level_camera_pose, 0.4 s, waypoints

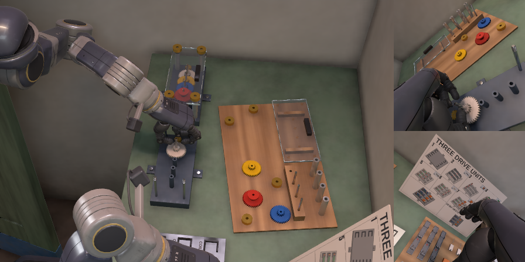R 3 861 395, 0 100 0, 100 0 -9, 96, tips 15 -12 123, 21 106 124, 4 106 125, -13 107 122, -28 104 102. L -33 1103 875, -1 100 0, -100 -1 0, 9, tips 17 -30 106, 18 -64 107, 6 -43 74, -10 -41 66, -21 -39 59. Base. Camera 1166, 1 77 64, 100 -1 0
R501715349500600500600500491096t500500500i500500500m500500500r500500500l500500500 L492776469499600500400499500009t500500500i500500500m500500500r500500500l500500500 B500500500

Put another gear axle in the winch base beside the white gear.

L503765465501600500400501508006i500503500r500500499l500500499
